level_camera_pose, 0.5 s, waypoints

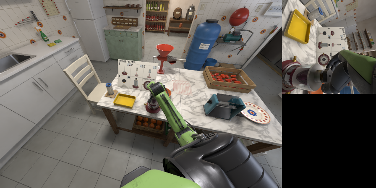R 110 548 531, 47 82 34, -57 -1 82, 46, tips 15 16 124, 24 77 126, 6 77 125, -10 41 64. Base. Camera 1566, 0 74 68, 100 0 0
R528637383547582534443499582046t500500500i500500500m500500500r500500500 B500500500

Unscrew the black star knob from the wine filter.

R528636383500600501534499594044t500503500i500498500m500498500r500500502
